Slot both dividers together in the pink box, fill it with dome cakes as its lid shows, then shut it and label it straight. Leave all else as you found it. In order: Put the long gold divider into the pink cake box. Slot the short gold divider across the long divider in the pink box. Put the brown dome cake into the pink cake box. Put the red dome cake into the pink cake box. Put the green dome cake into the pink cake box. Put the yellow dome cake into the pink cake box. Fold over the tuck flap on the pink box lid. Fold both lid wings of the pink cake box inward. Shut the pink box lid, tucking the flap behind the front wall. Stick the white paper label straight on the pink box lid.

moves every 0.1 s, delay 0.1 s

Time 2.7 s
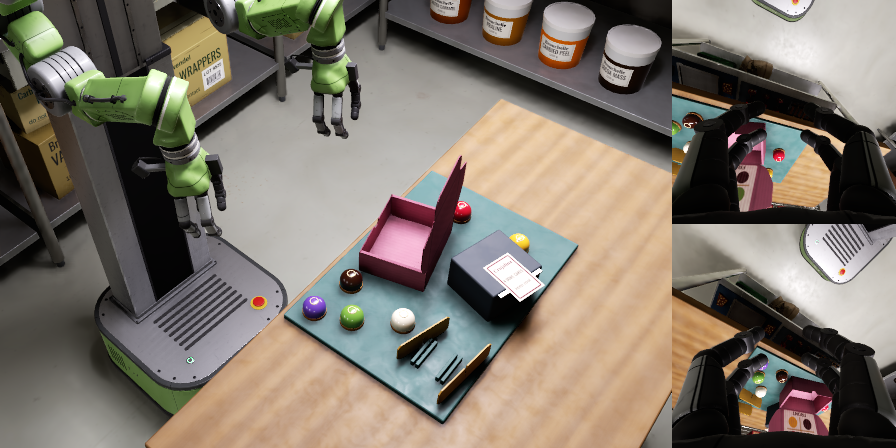C547 R446734474514599500504500600041t518471646i518529646m482529646r482471647e383698523 L503734537513599495536500593042t518529647i518471647m482471647r482529647e450704594

hold
hold
B503499503
B511497510
B523493519
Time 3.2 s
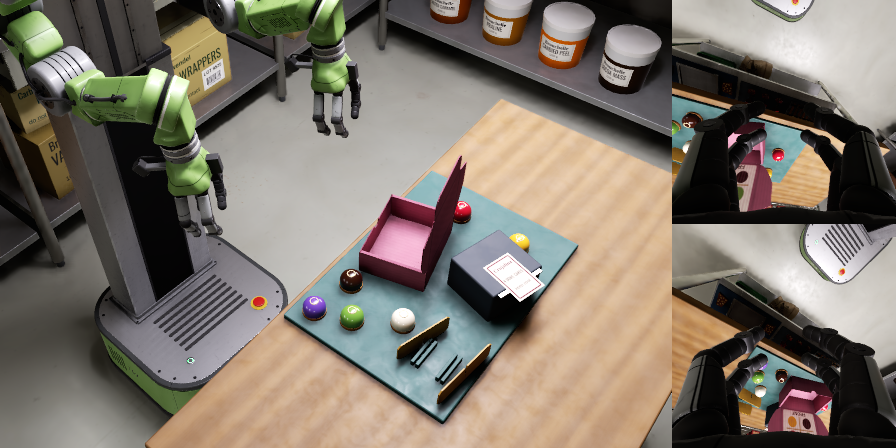C547 R446734475514599500503500600041t518471646i518529646m482529646r482471647e383698523 L503734538513599495535500594042t518529647i518471647m482471647r482529647e450704594

B535490529
B544487537
B551486543
B556485546
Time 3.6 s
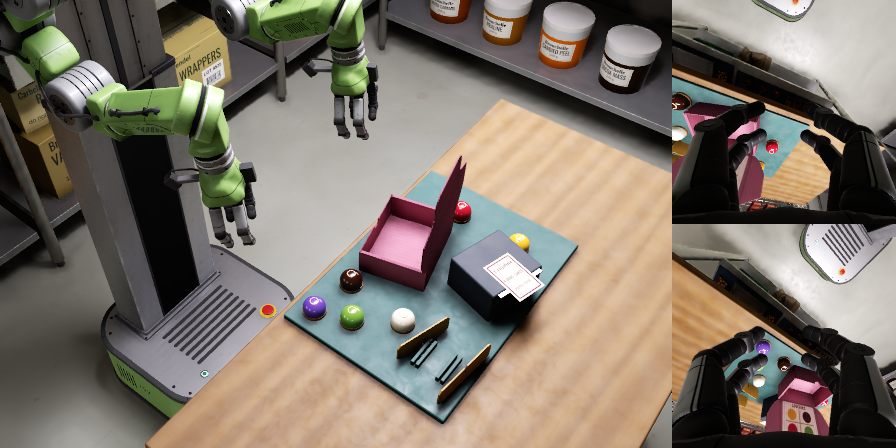C547 R463734466514599501495500600041t518471646i518529646m482529646r482471647e394698510 L514733534514599496527500596042t518529647i518471647m482471647r482529647e456704587

L500500500 B557485548
B554486546
B550487543
B543488537
